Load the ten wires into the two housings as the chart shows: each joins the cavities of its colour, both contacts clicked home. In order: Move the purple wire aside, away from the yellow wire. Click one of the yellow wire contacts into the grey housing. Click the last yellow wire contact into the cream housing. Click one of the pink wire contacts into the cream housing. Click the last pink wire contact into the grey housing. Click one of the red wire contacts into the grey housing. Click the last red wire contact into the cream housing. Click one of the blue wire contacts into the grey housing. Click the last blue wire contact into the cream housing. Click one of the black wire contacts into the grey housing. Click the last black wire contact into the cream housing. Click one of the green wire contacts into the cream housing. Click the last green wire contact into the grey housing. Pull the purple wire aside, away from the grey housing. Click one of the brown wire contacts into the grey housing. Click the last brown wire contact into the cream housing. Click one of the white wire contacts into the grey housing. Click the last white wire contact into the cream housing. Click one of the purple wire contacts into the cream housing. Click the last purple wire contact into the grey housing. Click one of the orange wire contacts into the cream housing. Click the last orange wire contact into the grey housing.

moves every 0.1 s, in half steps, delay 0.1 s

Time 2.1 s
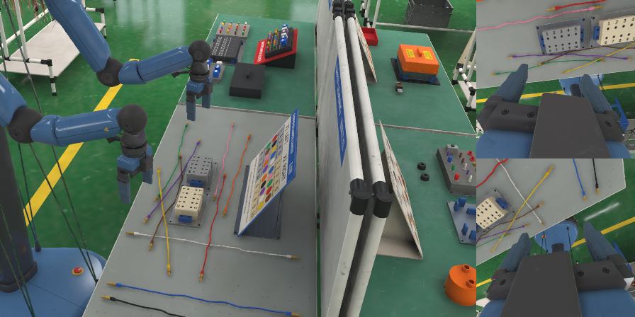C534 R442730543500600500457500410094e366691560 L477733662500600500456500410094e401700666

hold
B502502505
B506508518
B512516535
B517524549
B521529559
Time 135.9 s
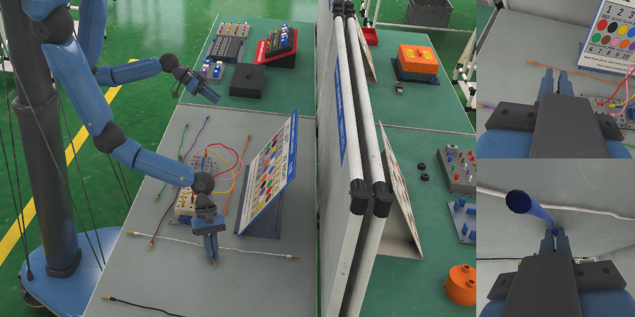C534 R497794545518585451594500535008e413720595 L493744709581558491489500401012e367725711

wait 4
R498500500
hold
hold
hold
R502478500504506493500
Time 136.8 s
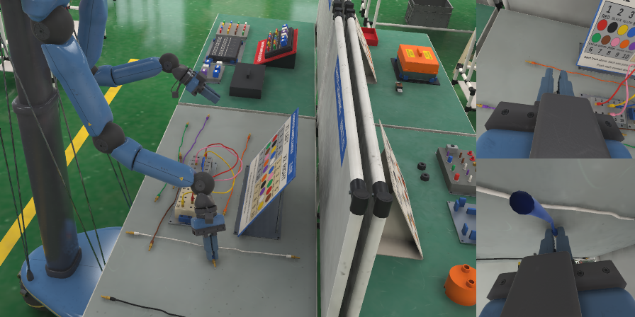C534 R496794545518585451594500535008e412721595 L493744709581558491489500401012e367725711

R502454500507514485500
R498434508509518479500
R494424519510520475500
R489416532510522474500
R484414544510524474500
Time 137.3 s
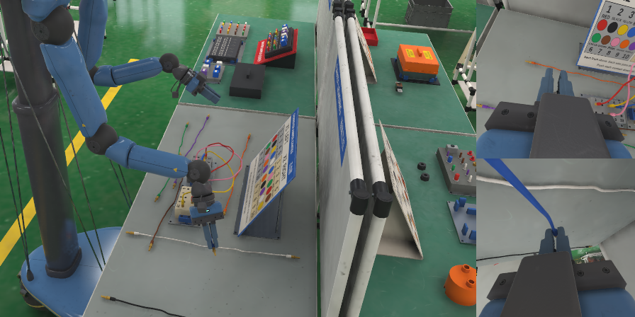C534 R496779548526585454596481520008e402724598 L493744709581558491489500401012e367725711

R479412549510522474500
R478412552508520475500
R478410554507520477500
R478410554509520479500
R478410552509520479500
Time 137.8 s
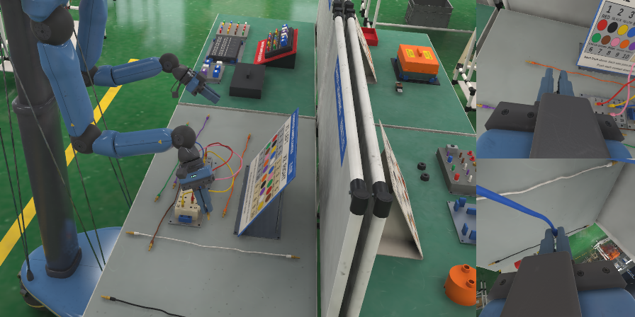C534 R490754562537581455591458499008e391727603 L493744709581558491489500401012e367725711

R479408549507518479500
R479406547505518479500
R482404545503520478500
R482402543503520476500
R485400542503520476500
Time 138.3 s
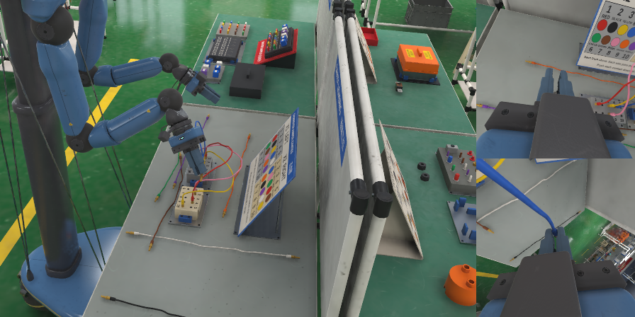C534 R484728575545575452578440481008e390727605 L493744709581558491489500401012e367725711

R485400542504520474500
R485402542502520472500
R485412540502522472500
R485422538504524472500
R487440538507524471500
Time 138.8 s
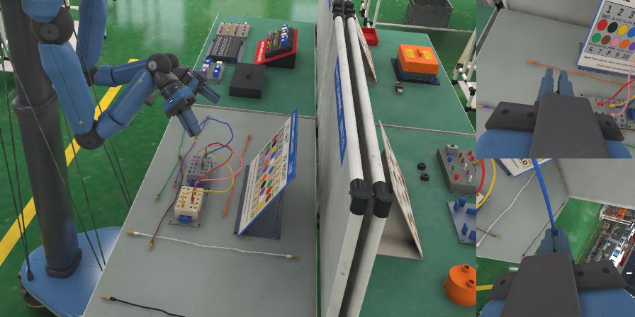C534 R479703586553564444555424465008e398726609 L493744709581558491489500401012e367725711

R487460538508522471500
R486488536513522476500
R486514536520522482500
R484544533526520485500
R485566531531516489500
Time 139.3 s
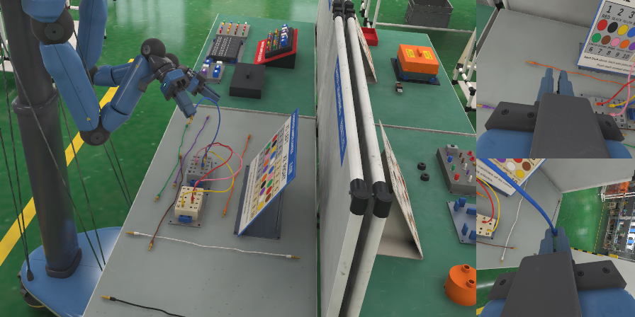C534 R475698596554560441528421445008e395726612 L493744709581558491489500401012e367725711

R487584530533514491500
R487596530534514493500
R490604528534514493500
R490606526534514495500
R492606527534512495500
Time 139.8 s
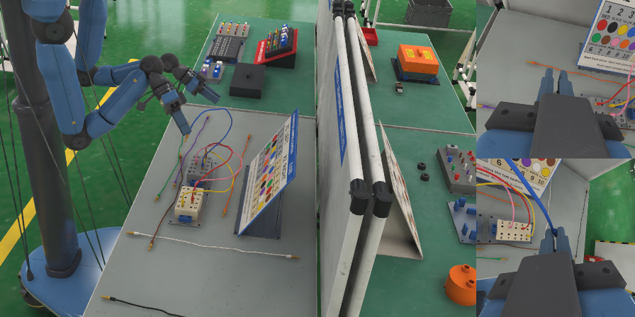C534 R472724604551572454512440421008e380728605 L493744709581558491489500401012e367725711

R496604528532510493500
R496604528533510491500
R497602530535510489500
R501592531534508485500
R505582532531506480500
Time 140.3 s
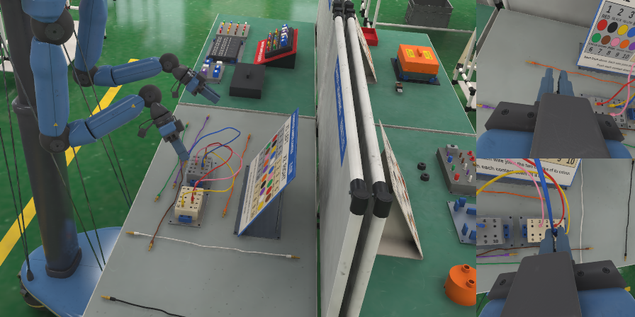C534 R470753612553580472500468405008e366727600 L493744709581558491489500401012e367725711

R512570529528506476500
R517560524526504473500
R523552515523504472500
R530544505519502471500
R527532498513500476500
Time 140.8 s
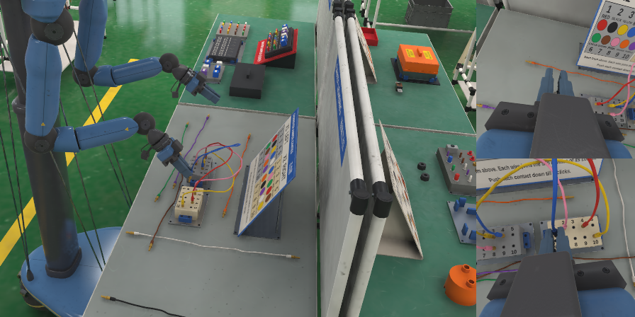C534 R475771618569571488490493401008e359725598 L493744709581558491489500401012e367725711

R519520496510500484500
R513508499
R504502499
hold
hold
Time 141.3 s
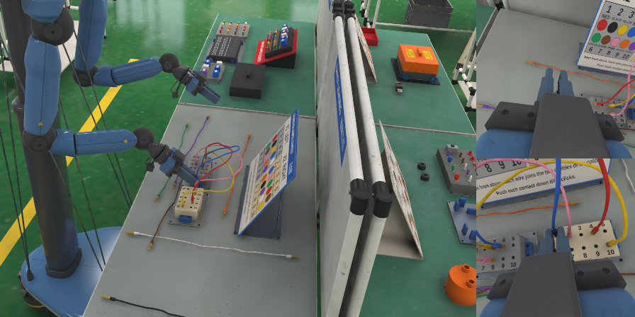C534 R478775618576565492489500401008e358725599 L493744709581558491489500401012e367725711

R500500500
R500506500
R500516500
R500522500
R500514500
R500506500500500500500
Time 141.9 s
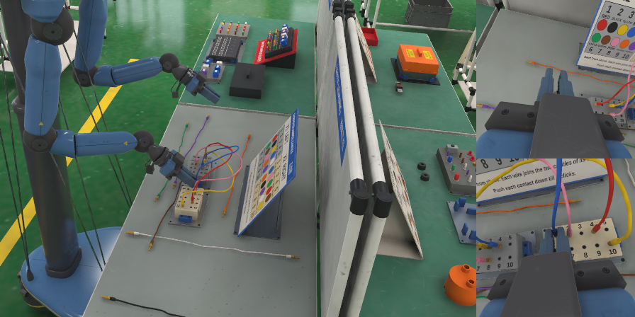C534 R478778618576564492489500401008e359725599 L493744709581558491489500401012e367725711

hold
hold
R500514500
R498524500
R498526500501500504500
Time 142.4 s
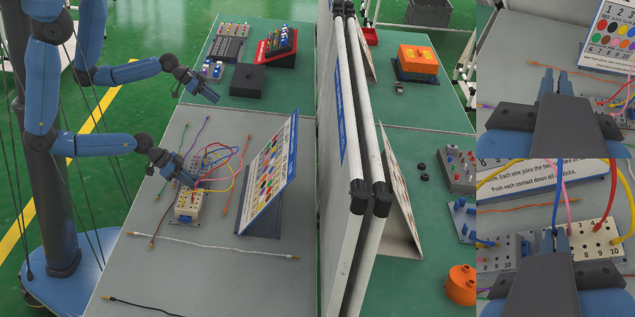C534 R478780617577563492489500401008e359725599 L493744709581558491489500401012e367725711

R498530500
R498526500500500508500
hold
hold
R498512500501500504500
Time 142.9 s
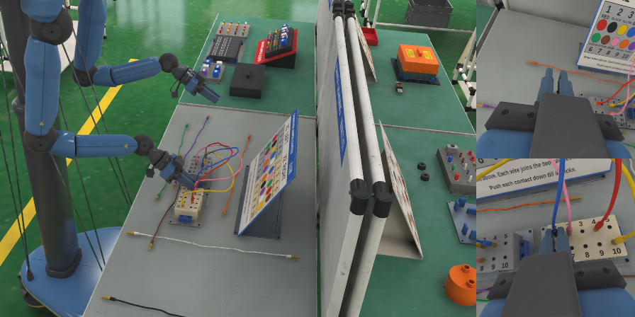C534 R478781618577564492489500401008e359725599 L493744709581557491489500401012e367725711

R498504500500500502510
R500502500500500502504
hold
hold
hold
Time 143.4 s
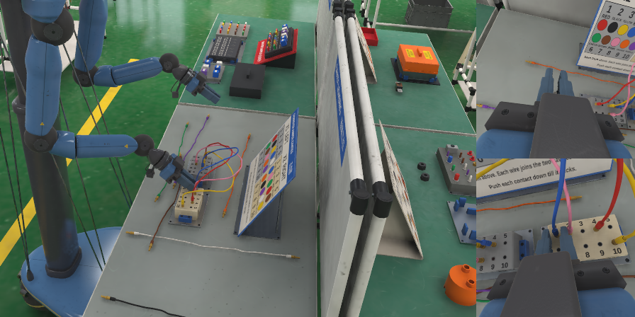C534 R478781618576564492489500401012e359725599 L493744709581558491489500401012e367725711

hold
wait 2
R496496501
R481482502
R462468504
R441464507
